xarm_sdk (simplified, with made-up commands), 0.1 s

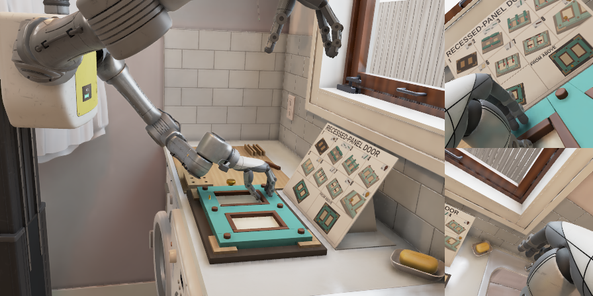R 626 -317 528, 0 0 -100, 99 -10 0, 104, tips 9 -10 133, 25 112 135, 7 113 135, -11 113 131. L 646 64 55, 34 5 -94, -93 -15 -34, 21, tips 15 -31 134, 25 -69 136, 6 -69 135, -12 -69 132. Base. Camera 423 -1147 560, 7 96 -28, 100 -6 5
right.set_servo_cartesian([625.6, -317.0, 527.8, -179.8, -0.1, 84.0])
right.set_gripper_position(850)
right.move_thumb(8.8, -9.9, 133.1)
right.move_index(24.9, 112.2, 134.9)
right.move_middle(6.5, 112.7, 135.3)
right.move_ring(-11.4, 113.1, 131.3)
left.set_servo_cartesian([646.5, 63.9, 55.0, -160.1, 0.1, -81.0])
left.set_gripper_position(176)
left.move_thumb(15.3, -31.0, 134.0)
left.move_index(25.1, -68.7, 135.9)
left.move_middle(6.5, -68.6, 135.5)
left.move_ring(-11.6, -69.1, 131.8)
base.move(0.0, 0.0, 0.0)

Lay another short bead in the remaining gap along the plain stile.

right.set_servo_cartesian([626.2, -317.2, 527.5, -179.8, 0.0, 84.0])
left.set_servo_cartesian([639.2, 62.8, 57.0, -160.1, 0.1, -80.9])
left.set_gripper_position(164)
left.move_thumb(15.3, -32.6, 133.8)
left.move_index(25.1, -68.6, 135.9)
left.move_middle(6.4, -68.7, 135.4)
left.move_ring(-11.6, -69.0, 131.8)
